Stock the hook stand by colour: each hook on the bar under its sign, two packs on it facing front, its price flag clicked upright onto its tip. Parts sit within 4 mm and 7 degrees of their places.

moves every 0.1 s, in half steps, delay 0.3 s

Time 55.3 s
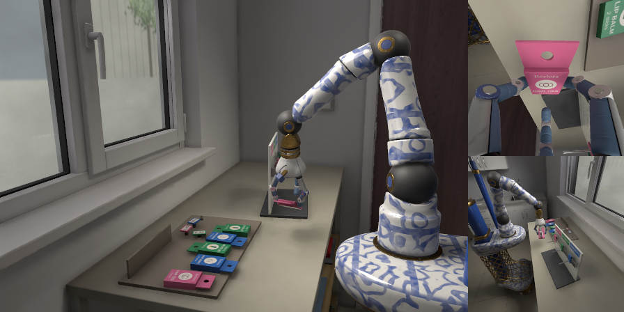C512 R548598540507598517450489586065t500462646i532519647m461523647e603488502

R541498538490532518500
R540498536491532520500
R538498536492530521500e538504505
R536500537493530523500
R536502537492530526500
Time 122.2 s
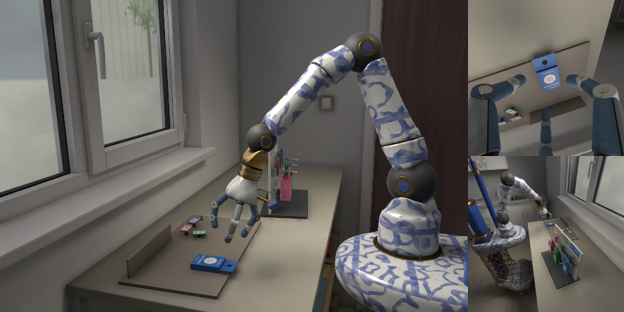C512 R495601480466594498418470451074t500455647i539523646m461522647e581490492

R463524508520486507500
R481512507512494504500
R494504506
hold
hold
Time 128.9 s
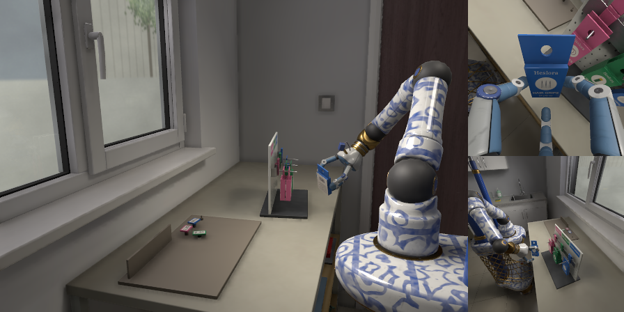C512 R587599583429570488487503599065t500462647i533519647m461522647e641507523

R508512588484534516500
R498514587485532518500
R486516585483532519500e505566539
R472516582483532519500
R457514572482530520500
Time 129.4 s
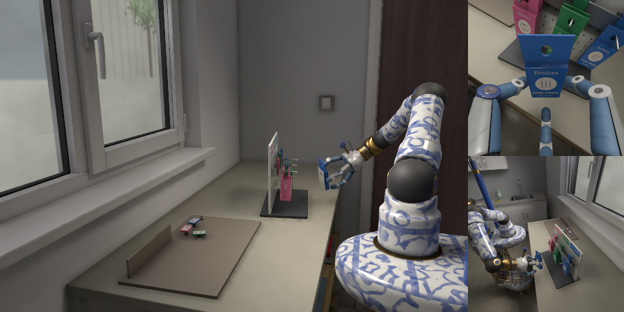C512 R592602606418558501515519597065t500462647i533519647m461522647e646522535

R446514562482528520500
R449512547484524516500
R458508532489520513500
R475502517495512508500
hold
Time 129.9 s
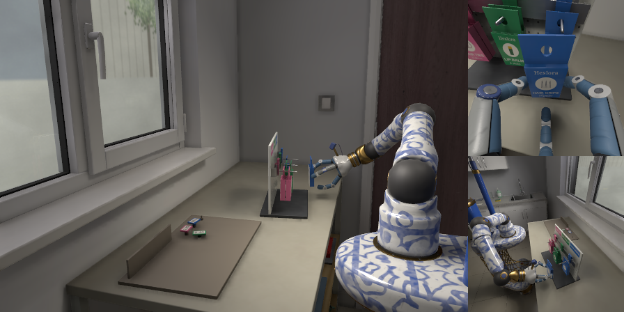C512 R583606625411544514533539586065t500462647i533519647m461522647e644538545

hold
hold
R482496501
R467494503501502502500
R461494505
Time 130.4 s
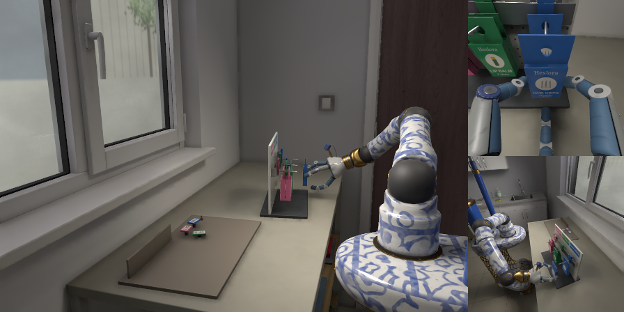C512 R579607629411541519537544582065t500462647i533519647m461522647e643541546

R468498505
R468500505
R464500505
R470502504
R479502503
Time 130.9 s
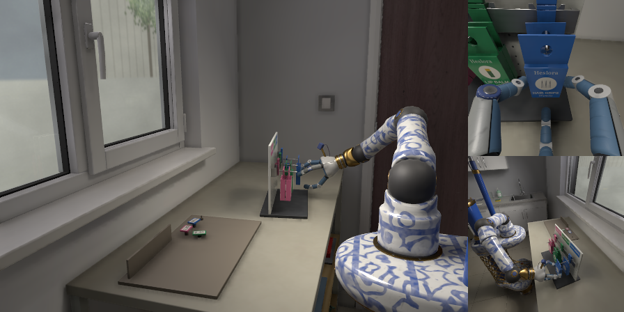C512 R571606630411540520538543582065t500462647i533519647m461522647e640541548

hold
R497500502
hold
hold
Rt500489500i508504500
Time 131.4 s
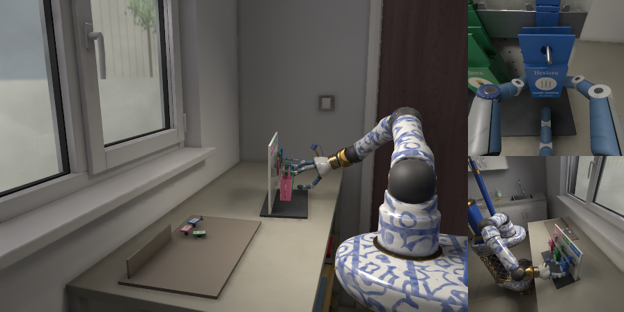C512 R565606631411540520538544582065t500462647i533519647m461522647e637541549

Rt500485500i510506500
Rt500484500i510506501
Rt500492499i507505500
Rt500502500i501501500
Rt500506500i498499499
Rt500506500
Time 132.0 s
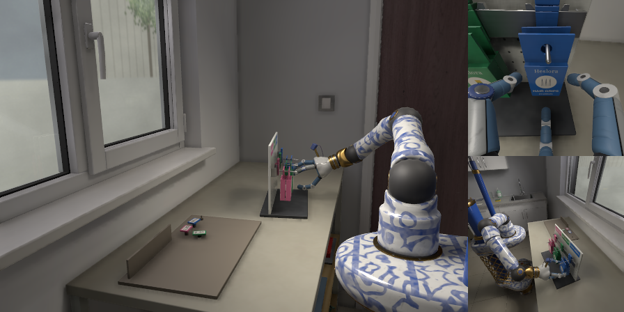C512 R565606631411540520538543582081t500447647i542524647m461522647e637542549

hold
Rt500502500
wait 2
R522500494t500505500i495497500m505497500
R547498486499498498500t500510500i490494500m510494500
R570492465498498492500t500512500i490494500m510494500
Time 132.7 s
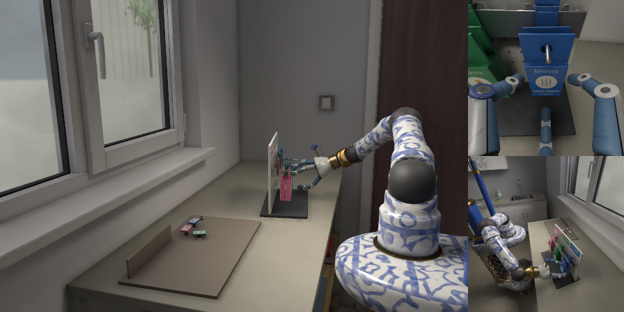C512 R565606631411540520538543582077t500453646i541524646m461522647e637542549

R577488445498498485500t500512500i490494500m511494500
R573484426498496480500t500511500i490494500m505497500
R564484413498496480500t500505500i496497500m505497500
R549484403497496479500t500504500i496497500e518416433
R534482393497494479500t500506498i492495497m510494497
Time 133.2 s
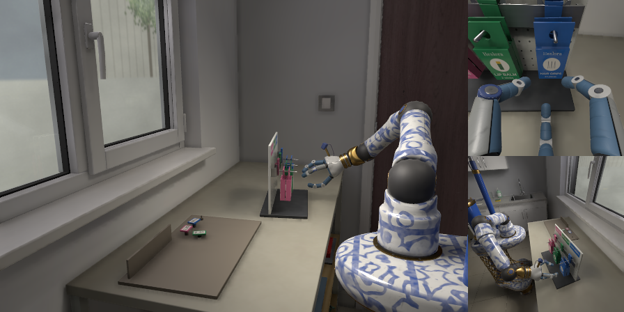C512 R578605624413545519540542582053t500465647i531518647m471517647e643535544

R513480390497494479500t500501500i498499500m501500500
R494482389497494479500
R478482390497494479500m496502501
R468484391497494479500
R455486394497494479500
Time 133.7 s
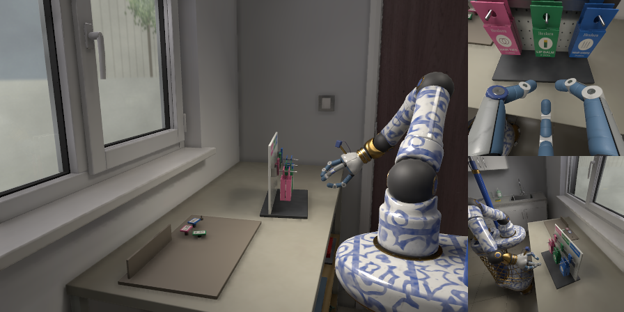C512 R590601599422560516544536582033t500475646i522512645m480512645e646513526

R445488400497494479500
R436490405497496479500
R431490408497496479500
R426492411497496479500
R422492416497494479500
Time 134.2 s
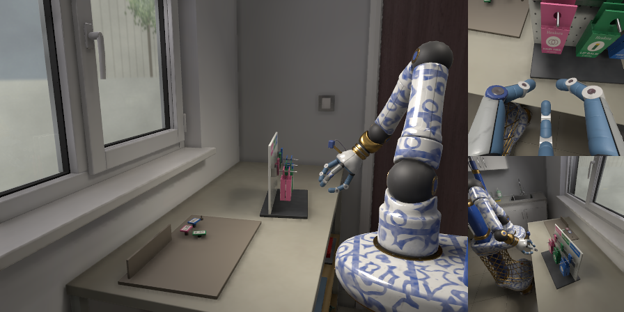C512 R581598572434574512548529583039t500472646i524513647m476514647e631494507

R418494421497494479500
R415496425498496480500
R411498429498496480500
R409498433498496480500
R406500440496496481500
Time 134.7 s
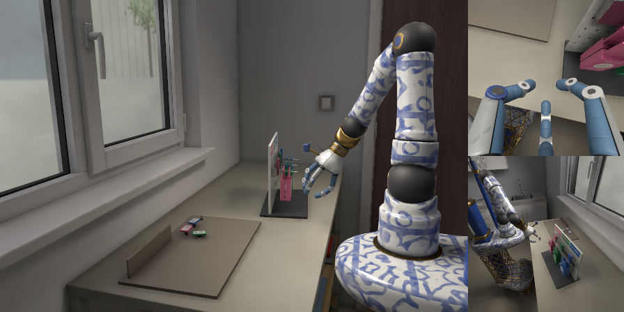C512 R562596550449586509550521584039t500472646i524514647m476514647e611485489

R401502443496498481500
R397506448496498481500
R397508452498498480500
R395510458498498480500
R392514464498496480500e422536572
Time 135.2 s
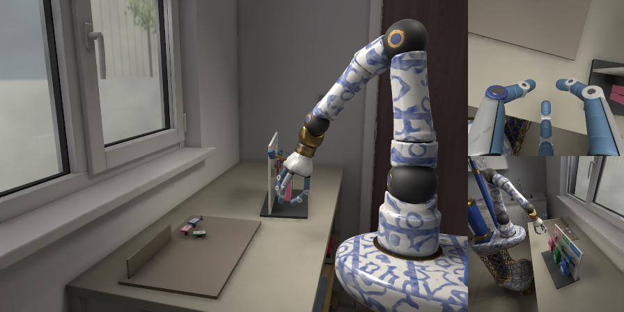C512 R538596533466594505550514585039t500472646i524514647m476514647e604484486

R390518472499496482500e408548569
R388522481499498482500e398558559
R389526489498498480500
R390530503498496480500
R396536518499496482500
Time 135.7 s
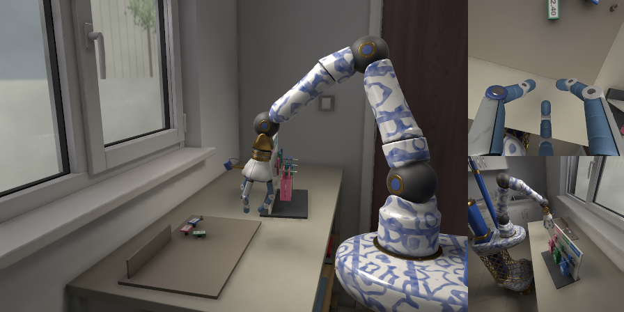C512 R511600523483599502549506587039t500472646i524514647m476514647e587493505

R405538529500496484500
R424536533501498486500
R446528530500498488500
R474514518
hold
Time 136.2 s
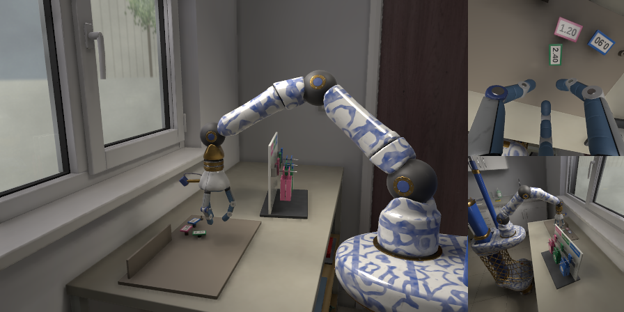C512 R484608525502600500547499588039t500472646i524514647m476514647e557515514

R501498502
hold
R498502501
R502518499500498500500
R504536500501496502500e498512513
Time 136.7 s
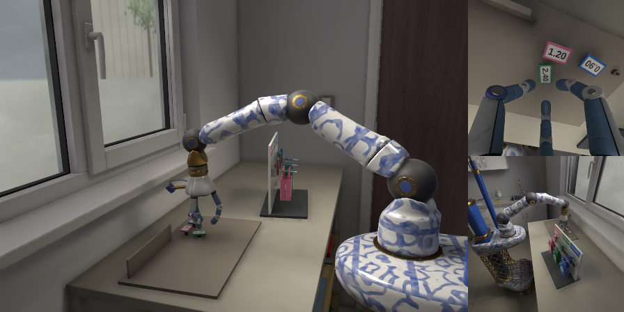C512 R477612529507600500547496588039t500472646i524514647m476514647e549525515

R502542499
R502532499500498500500
R501516497
hold
hold
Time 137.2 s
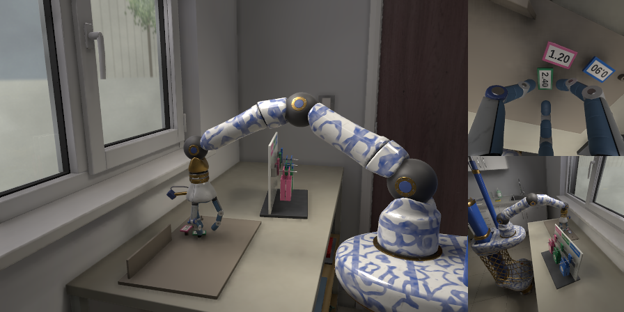C512 R477618529507600501545496589039t500472646i524514647m476514647e549527516

hold
Rt500507500i493496500
hold
hold
Rt500503500i495498500
Rt500504500i494496499
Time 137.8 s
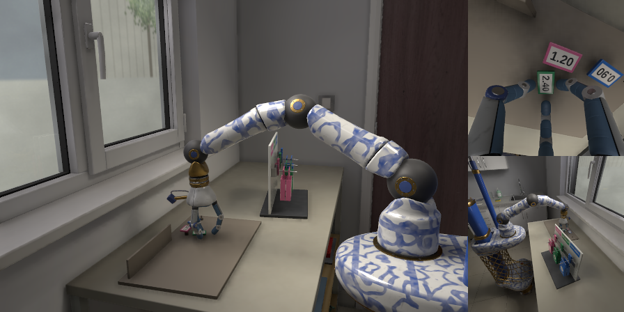C512 R477620529507600501545496589038t500473647i523513647m476514647e548528516

Rt500505499i492494498
Rt500506498i491491496
Rt500507497i492489495
Rt500508496i492488494
Rt500509495i494487493
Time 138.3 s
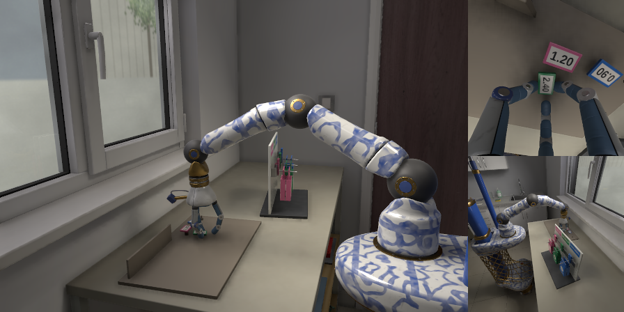C512 R477620529507600501545496589031t500478648i517512648m476514647e548528516

hold
hold
R498496501
R498492501
R498484501
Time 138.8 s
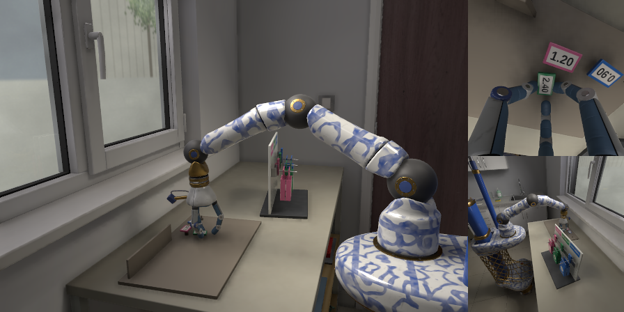C512 R477620529507600501545496589030t500478647i516511646m476514647e548528516

R500476500501500502500
R503456501505496504500
R508434502509494507500
R517412506513488511500
R529398510521484515500
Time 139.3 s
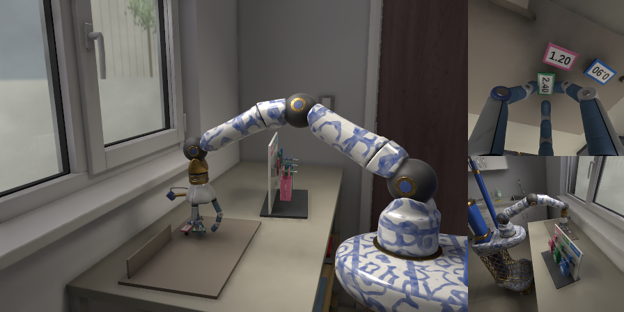C512 R477617529507600501545496589031t500478646i517510646m476514647e548527516

R548396518525480518500e589404473
R562404526525480518500
R574418535524480516500
R584428539524480516500
R592438541525482518500
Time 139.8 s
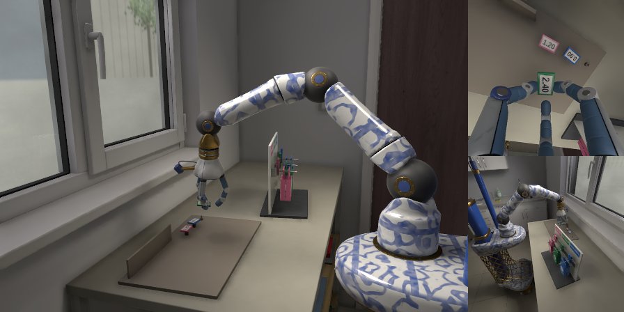C512 R483595531494599516535487593031t500478646i517510646m476514647e563507510

R597448545523482519500
R600458547524482516500
R601466549524480516500
R596474548521482515500
R591480548521484515500
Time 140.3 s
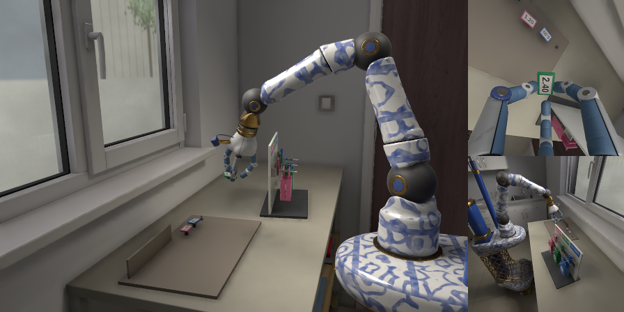C512 R504577542473590534522472593031t500478646i517510646m476514647e591488495

R583484546520484514500
R579488543519486512500
R575490539518486510500
R572494539516486511500
R570498540516486511500
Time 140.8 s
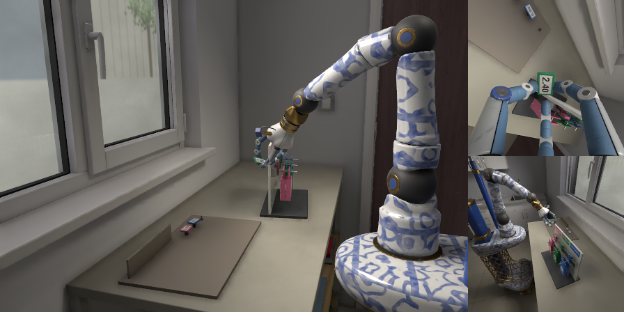C512 R528570554455577544513456589031t500478646i517510646m476514647e605484473

R571502544516488511500
R579502551520486514500
R590504558524484516500
R598504567525482518500
R598508570525480518500
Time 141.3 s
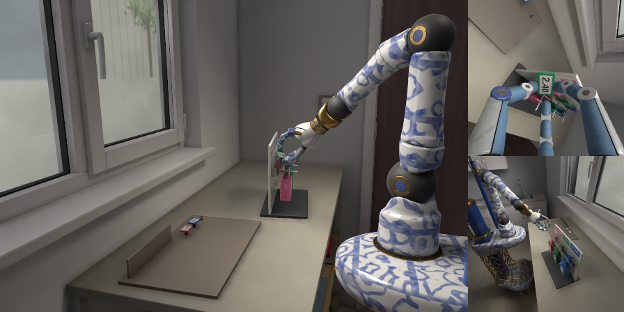C512 R546568564441565548507445583031t500478646i517510646m476514647e613484472

R597514573527480519500
R593520575527482519500
R587528579525480518500
R577534582525480518500
R556546590526480520500
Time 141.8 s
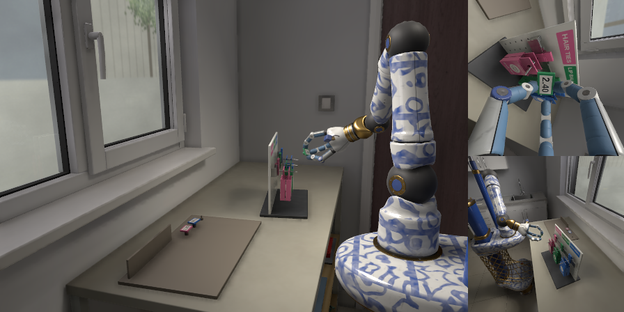C512 R571569580425544549505429571031t500478646i517510646m476514647e606486492

R530556594527480521500
R487562584525480522500
R447560571524480521500
R429548549522484517500
R434534530515488514500
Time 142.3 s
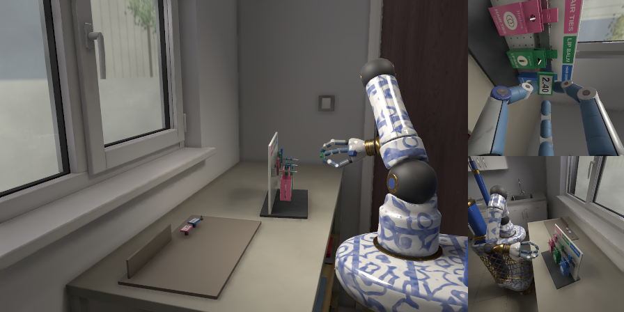C512 R588578602411520541506416554031t500478646i517510646m476514647e606508533

R454518513508492509500
hold
hold
hold
hold
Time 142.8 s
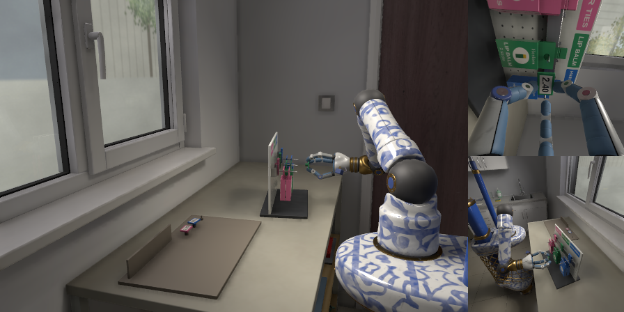C512 R575589614405502530511409541031t500478646i517510646m476514647e607527548

hold
R498500501
hold
hold
R499500498
hold
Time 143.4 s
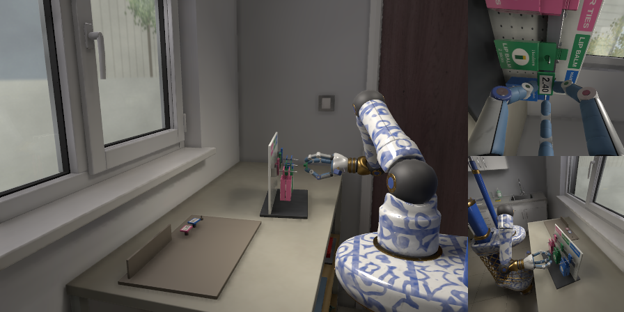C512 R574589614405501530511409541031t500478646i517510646m476514647e607527548

hold
R489498490499500503500
R478498476499500505500
R473498474496498505500
R475498482496498505500
R479498492
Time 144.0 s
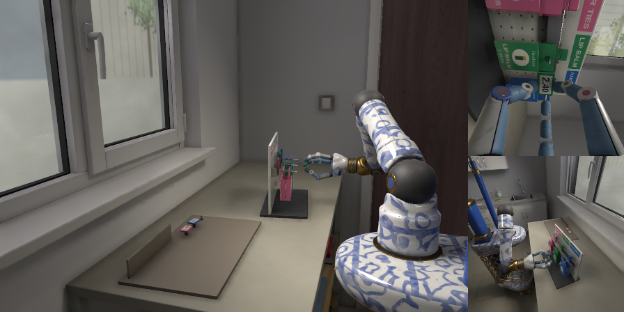C512 R573589613405501530512409541031t500478646i517510646m476514647e606527547

R483500499
R489500502
hold
hold
R496498500
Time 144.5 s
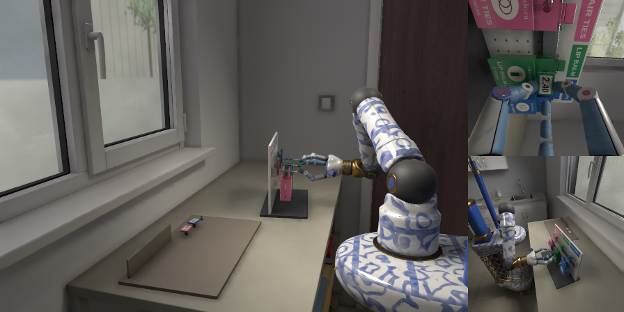C512 R567588609404498529515411543031t500478646i517510646m476514647e604525546

R491498501501500497500
R489500502501498497500
R491500501
R494500501
hold
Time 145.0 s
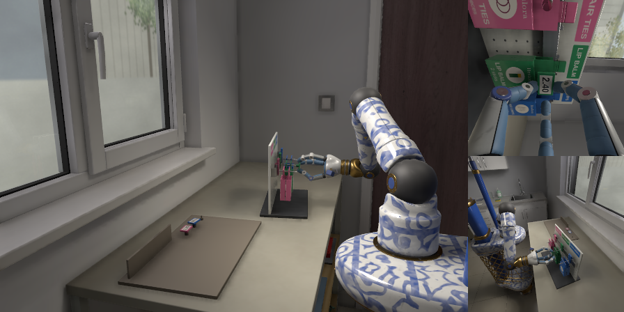C512 R566588609404499529514411543031t500478646i517510646m476514647e603525546

Rt500502501i499499501
Rt500503501i499498502
Rt500504501i498497502
R497500499t500505500i497494501
R500500500t500505499i495491499
